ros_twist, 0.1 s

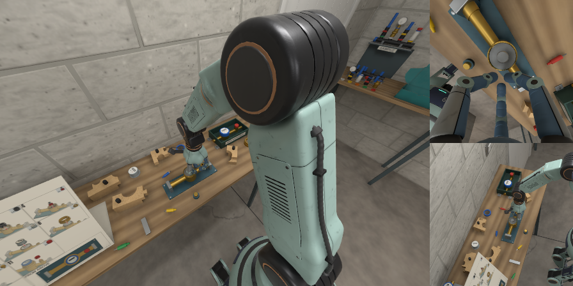R 395 4 88, 2 0 -100, 40 -91 1, 13, tips 0 -16 146, 12 7 145, -12 7 146. Base. Camera 38 163 655, 56 -40 -73, -58 -81 0

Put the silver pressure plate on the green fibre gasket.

twist: {linear: {x: 0.056, y: 0.067, z: 0.035}, angular: {x: -0.37, y: 0.27, z: 0.00}}
gripper: {position: 0.027}
thumb: {thumb_x: 0.000, thumb_y: 0.000, thumb_z: 0.000}
index: {index_x: 0.000, index_y: 0.000, index_z: 0.000}
middle: {middle_x: 0.000, middle_y: 0.000, middle_z: 0.000}
cmd_vel: {linear: {x: 0.000, y: 0.000}, angular: {z: 0.00}}
